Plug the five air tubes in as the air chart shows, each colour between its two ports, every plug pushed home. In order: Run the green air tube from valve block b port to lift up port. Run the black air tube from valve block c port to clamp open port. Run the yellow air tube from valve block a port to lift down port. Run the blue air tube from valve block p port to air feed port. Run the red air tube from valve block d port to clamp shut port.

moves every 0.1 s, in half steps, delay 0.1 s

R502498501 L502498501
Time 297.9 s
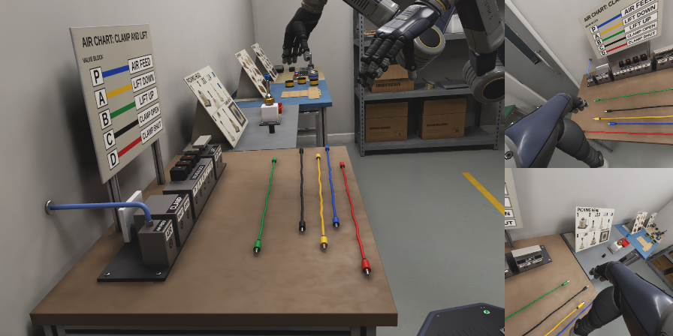C519 R525527561491599485460510591096t515488623i521606624m504606625r487607622l472604602e598524527 L562532470490599511593506535096t515512623i521394624m504394625r487393622l472396602e630542503

Lm500502500
Li498500500m500519499r500511501l500502501
Li496500500m500544485r500542494l502524507
Li495500500m501554462r502563467l506554496
Lm502540457r503550448l507560468
Li498500500m502517470l505537455
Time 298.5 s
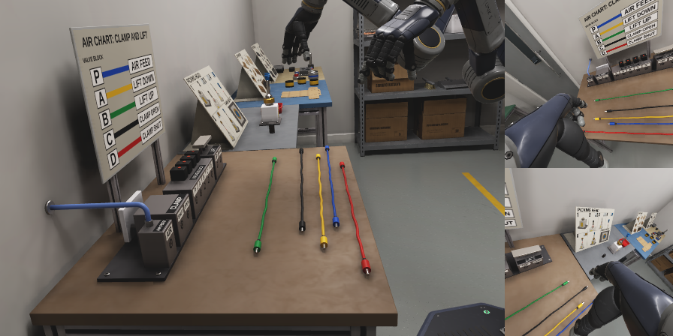C519 R525527561492599485460510591096t515488623i521606624m504606625r487607622l472604602e598524527 L562532470490599511593506535073t515512623i516396624m505452590r489458590l477451597e630542503

Lm501504488l501510465
Lm500501494l500500486
Lm500500495r500499495l500499495
Rm500498500 Ll500499497
Ri498500500m500481499r500489501l500498501 Lr500500498l501500498
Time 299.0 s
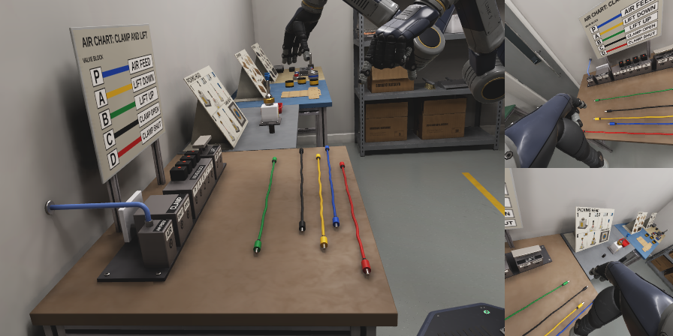C519 R525527561491599485460510591096t515488623i521606624m504606625r487607622l472604602e598524527 L562532470490599511593506535072t515512623i515394624m506457574r490460567l478461561e630542503

Ri496500500m500456485r500458494l502476507 Lr500500499
Ri495500500m502445462r502437467l506446496
Rm502460457r503450448l507440468
Ri498500500m502484470l505463455
Rm501496488l501490465
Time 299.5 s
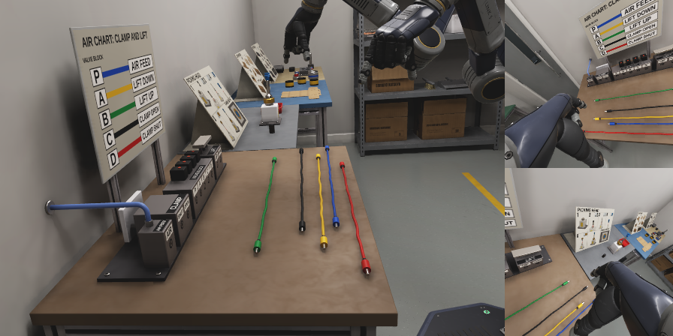C519 R525527561491599485460510591071t515488623i516604624m506544581r490539574l479538576e598524527 L562532470490599511593506535072t515512623i515394624m506457574r490460566l479461560e630542503

Rm500499494l500500486
Rm500500495r500501495l500501494
R504504501 L502504501
R504514501e500516500 L502516501e500516500
R502528499e498530499 L504528499e498530501
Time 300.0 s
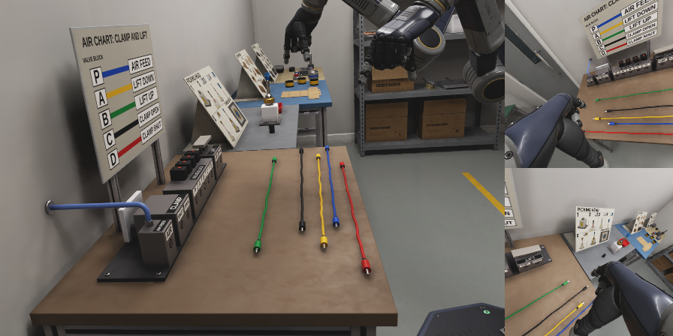C519 R526529562491599485460510591072t515488623i515606624m506544574r490540566l479539560e598526527 L562534470490599511593506535072t515512623i515394624m506457574r490460566l479461560e630544502

R502540499e500540500 L504540501e500540500
R502550501e503546503 L502550501e510548494
R502546501e501544502 L502548501e505546495
R502542501e500542500 L502542501e501542498
R502538501e498540499 L502538501e498540501
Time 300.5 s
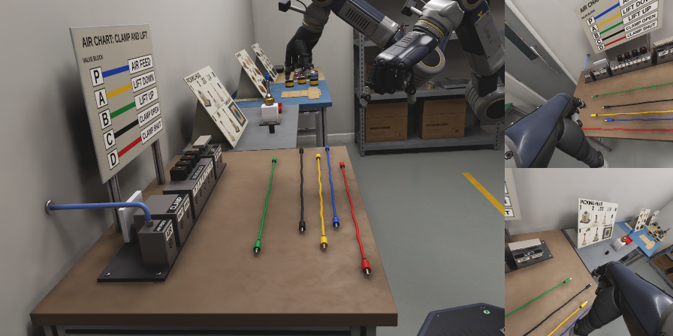C519 R525542561491599485460510591072t515488623i515606624m506544574r490540566l479539560e599538527 L562547470490599511593506535072t515512623i515394624m506457574r490460566l479461560e631556502

R502540501e500540500 L502540501e500540500
R502538501e500538500 L502538501e498538499
R504536499e498538499 L502536501e496536501
R504536499e498538499 L502536501e495538503
R502536501e498538499 L504538501e498540501
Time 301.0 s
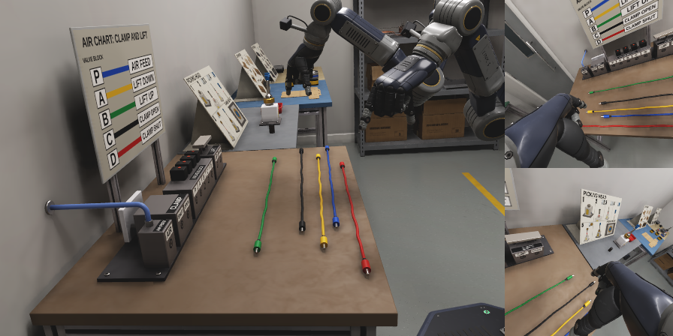C519 R526553561492599485460510591072t515488623i515606624m506544574r490540566l479539560e599549527 L562558470490599511593506535072t515512623i515394624m506457574r490460566l479461560e631567502

R502532501e496536499 L504534501e493536504
R502520501e494526498 L502520501e486524506
Le489510503
R502500501 L502500499
hold
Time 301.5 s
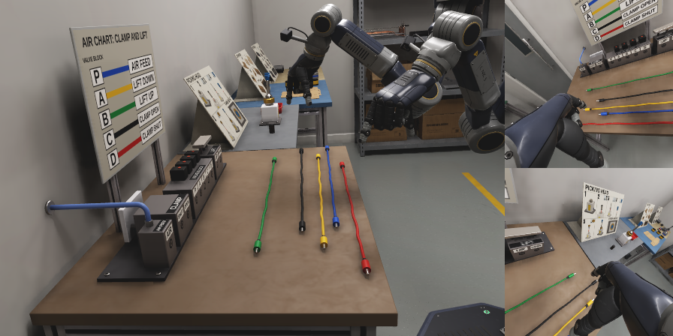C519 R525557561492599485460510591072t515488623i515606624m506544574r490540566l479539560e598554527 L562562470490599511593506535072t515512623i515394624m506457574r490460566l479461560e629573502

hold
hold
B501501499
B507507493
B517516483
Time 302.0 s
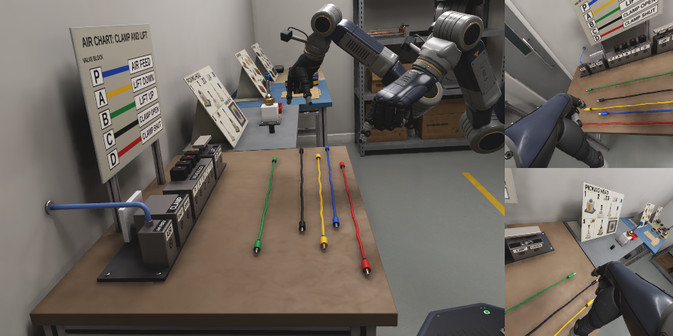C519 R525557562491598485461510591072t515488623i515606624m506544574r490540566l479539560e597554526 L561562470489599511594506534072t515512623i515394624m506457574r490460566l479461560e629573501

B528525472
B536532465
B541537460
B544539457
B544538456
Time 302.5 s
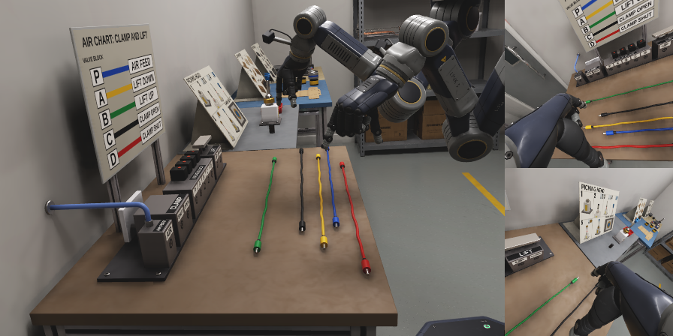C519 R513558560490599487474510596072t515488623i515606624m506544574r490540566l479539560e581554516 L537563464491599513598506521072t515512623i515394624m506457574r490460566l479461560e608573487

B540535460
B534530466
B525523474
B515514484
hold
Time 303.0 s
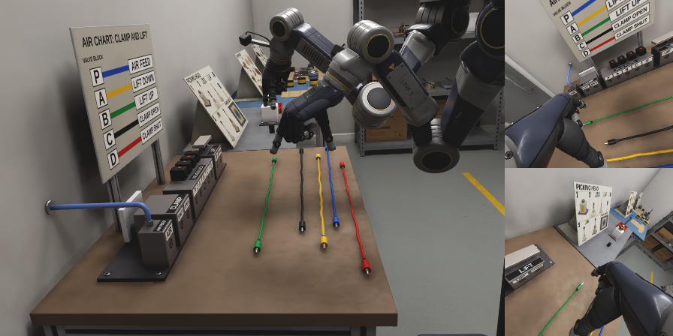C519 R504558561488599488485510598072t515488623i515606624m506544574r490540566l479539560e566554509 L516563463493599514599505510072t515512623i515394624m506457574r490460566l479461560e590573478

hold
hold
hold
hold
hold
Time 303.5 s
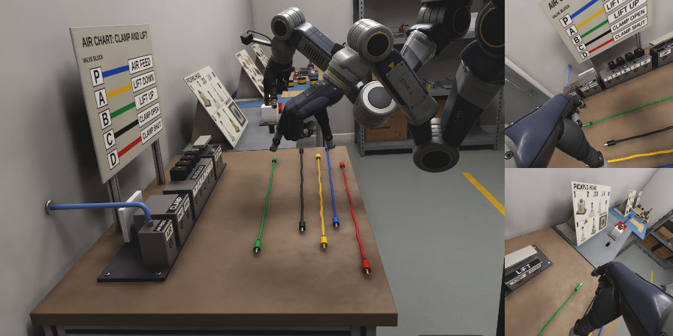C519 R505558562488599488485510598072t515488623i515606624m506544574r490540566l479539560e566554509 L517562464493599513599506510072t515512623i515394624m506457574r490460566l479461560e590573478

hold
hold
hold
hold
R501512504502496499500t500505501i500495501 L495506496t500495501i500505501
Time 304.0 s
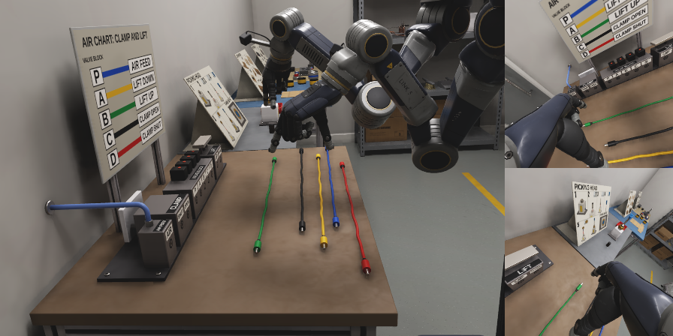C519 R505557562488599488485510598072t515488623i515606624m506544574r490540566l479539560e566554509 L517562463493599513599506510072t515512623i515394624m506457574r490460566l479461560e590573478

R500526508507490496500t500512501i500489501 L489516493496500501500t500488501i500511501
R501530511513482491500t500513501i500488501 L486522490489502501500t500488501i500512501
R502528509516476488500t500511498i500486493 L484524489484504500500t500489498i500514493
R502526509518474488500t500510492i500487486 L482524491479504500500t500490493i500513487
R500526508520472489500t500513484i500488483 L480526490477504502500t500487485i500512484
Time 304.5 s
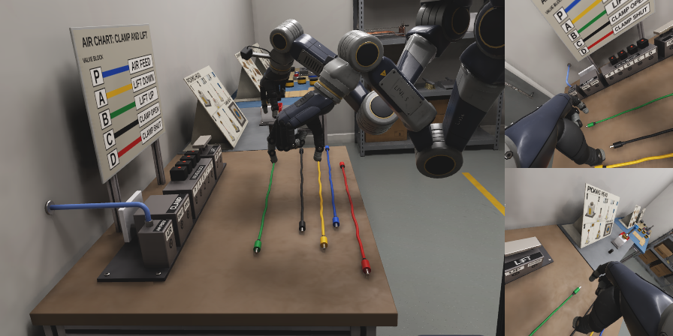C519 R505565564498600499468501595043t515506622i515584618m506544574r490540566l479539560e571561512 L512568460493600502600507507043t515495622i515416618m506457574r490460566l479461560e591575474

R500528506518472486500t501510485i500497492 L480528490475504501500t501489485i500503492
R500528506518472486500t500504491i500497496 L482528489475502499500t500496491i500503495
R500526506518472488500t499501499i500498500 L482528489475502499500t499498498i500501499
R502526509518474488500t499507500i501492497m500500498r500501498l500500498 L480528490475504501500t500493500i501508498m500500498r500499498l500499498
R502528507518474488500t500503499i500498499m500499500r500500499l501500500 L480528490475504501500t500497499i500502499m500500499r500500499l500499500
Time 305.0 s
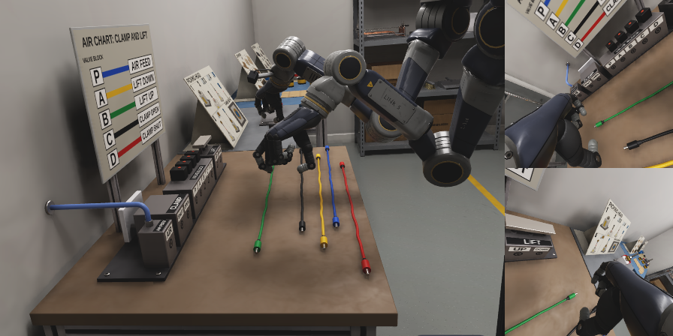C519 R505573567508598517444490582028t515516609i516576608m506544574r490540566l478539559e577568516 L506576457493597478600508502028t515483609i516424608m506456574r490460566l479461559e594578469

R502528507518472486500t501500498i500502499m500500501r500500501 L482528489475504501500t501491497i501508497m500500498r500500498l500499498
R502528507520472487500r500500501l500500501 L482528489475504501500t500503499i499496500m500500502r500500501l500500501
R502528509520472489500 L480528490475504501500i499496501m500500502
R502526507518472488500 L480530490475504501500i499495501
R502526509518474488500 L482530489475504501500t500502500
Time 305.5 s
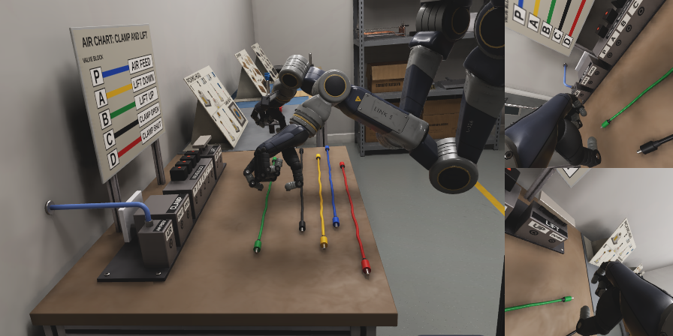C519 R505581570513592538423486562029t516517607i516578607m506544575r490540566l479539560e585575521 L500584453492589456600508496028t516483607i516423608m506457574r490460566l479461560e595581464

R502528509518474488500 L482530489475504501500
R504528509518472486500 L482530491477504500500
R504528509518472486500 L482530491475504499500
R504528509518472488500 L482530489475504501500
R504528509518472488500 L484530489479504500500
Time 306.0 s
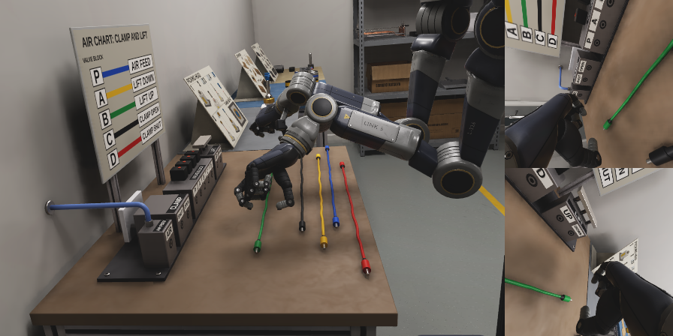C519 R505588574512582556408488537029t516517607i516578607m506544575r490540566l478539560e594580526 L494593449490576436599506491029t516483607i516423608m506456575r490460566l479461560e596582461

R504528509518472488500 L486528490483504502500
R504528509518474488500 L488522491489502501500
R503530511518476488500 L490516491
R503528511513482491500 L493510494
R503524511505490495500 L497506497
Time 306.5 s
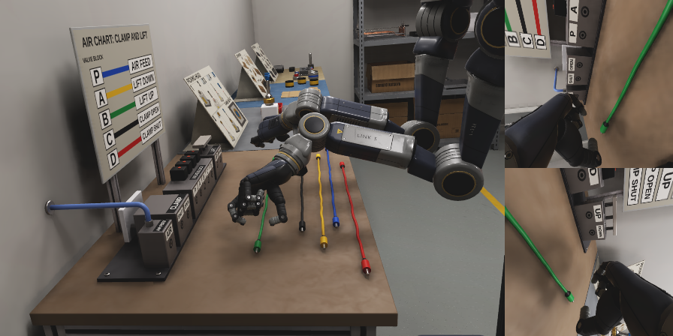C519 R505596577506571570401495513029t516517607i516578607m506544575r490540566l478539560e602584531 L491598447489571430599505489029t516483607i516423608m506456575r490460566l479461560e595582460

R502516507502496499500 L499504498
R503510505 L499502498
L501502498
R502500501
R502500501
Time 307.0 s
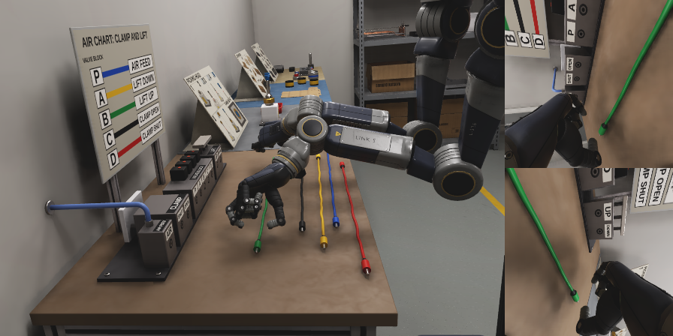C519 R505599579505570571401495511029t516517607i516578607m506544575r490540566l478539560e603584532 L490599447489571430599505489029t516483607i516423608m506456575r490460566l479461560e595582460

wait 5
R502496499 L502498499
hold
R502498499 L502498499
hold
hold
R504508501t500504500i500496501 L504510495t501495499i501504500
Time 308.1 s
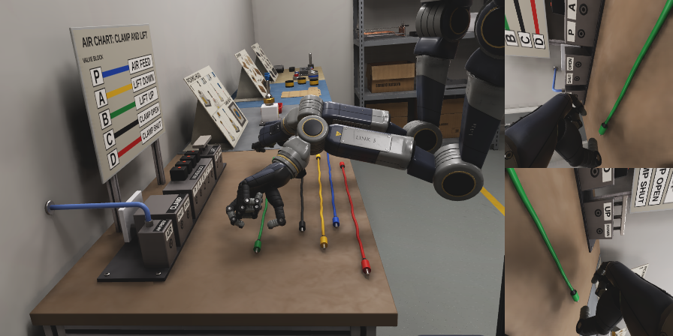C519 R505599579505570571401495512029t516517607i516578607m506544575r490540566l478539560e603584532 L490599447489571430599505489029t516483607i516423608m506456575r490460566l479461560e595582460

R503520505t500505500 L503520490t501494499i501505500e506502500
R502526507500498500500i501495500 L501526488i501505500
R504528509t501503500i501495500 L501526490i500505500
R504526507i501495500 L501526490t500499500i500505500
R503522505t500502500i500495500 L502522492t500499500i500505500
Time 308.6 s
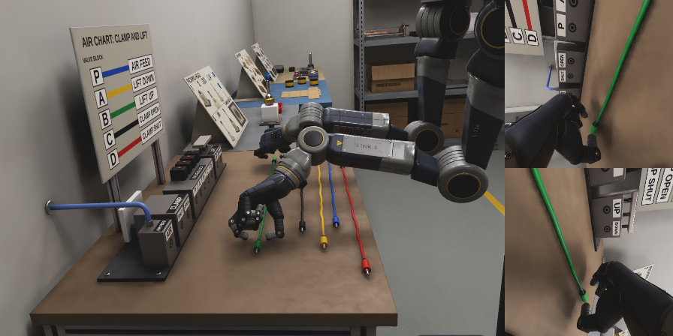C519 R506606581504570571401495511020t517522607i517570608m506544575r490540566l478539560e605585533 L490606444489571430599505489019t517477606i517431608m506456574r490460566l479461560e597583458

R501514504t500501500i500495500 L502514494t499504500i500505500
R501508502t500503500i500495500 L501510496i500505500
R502502501t501504500i501495500 Li501505500
R502502501t501504500i501495500 Li501505500
Rt501504500i500495500 Li501505500
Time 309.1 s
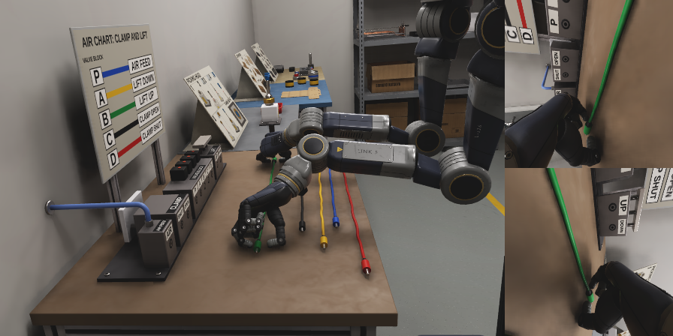C519 R506608581504570571401495511012t516526606i518563608m506544574r490540566l478539560e606585534 L490608443489571430599505489018t515480606i518438608m506457574r490460566l479461560e597583457

Rt501504500i500495500 Li500505500
Ri500495500 Li500505500
Rt501504500i501495500 Li501505500
Rt501504500i501494500 Li501505500
Ri500499499 Li501505500
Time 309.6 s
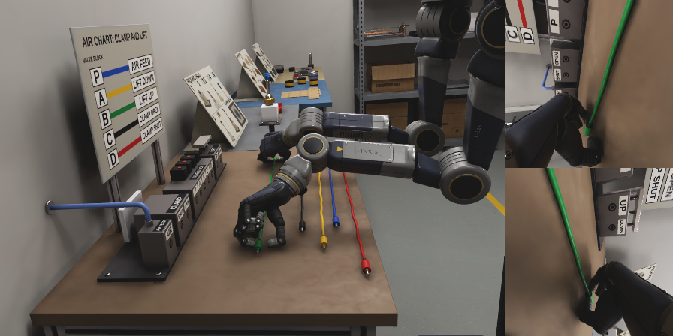C519 R505608581504570571401495510004t517532607i519557609m506544574r490540566l478539560e605585534 L490608443488571430599506489016t516481606i519444608m506457574r490460566l479461560e597583457

Rt501506497i501493496m500500498r500500499l500500499 L502502499498500499500i500505500
Rt502512493i503487491m500500497r500500497l501500497 Lt501496499i501503498m500500499
Rt503517490i504482488m500500497 Lt502488497i502509494m500500497r500500497l500500498
Rm500500497r500500497l501501497 Lt502481494i503514489m500500497
Rt503518489i505480487m500500497r500500497 Lt502484495i503513492m500500497r500500497l501500497
